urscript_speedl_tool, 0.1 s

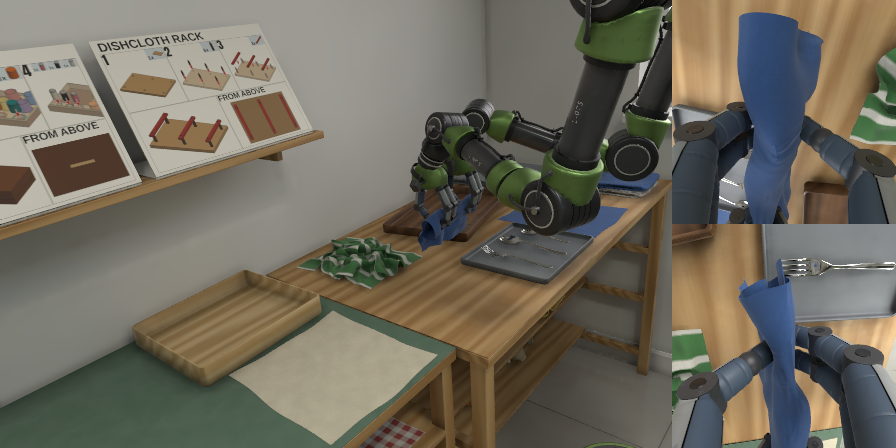R 283 475 1303, 11 99 -9, 76 -14 -63, 5, tips 0 -13 145, 12 9 146, -12 10 147. L 195 476 1216, 11 99 -9, -76 15 64, 16, tips 0 16 145, 12 -15 147, -12 -18 147. Base. Camera 635, -4 35 94, 99 12 0

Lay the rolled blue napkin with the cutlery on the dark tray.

speedl(in_tool([0.000, 0.000, 0.000, 0.00, 0.00, 0.00]), a=5) # right
rq_move(255) # right
set_thumb([0.000, 0.000, 0.000]) # right
set_index([0.000, 0.000, 0.000]) # right
set_middle([0.000, 0.000, 0.000]) # right
speedl(in_tool([0.000, 0.000, 0.000, 0.00, 0.00, 0.00]), a=5) # left
rq_move(253) # left
set_thumb([0.000, 0.000, 0.000]) # left
set_index([0.000, 0.000, 0.000]) # left
set_middle([0.000, 0.000, 0.000]) # left
set_base([0.011, -0.040, 0.01])
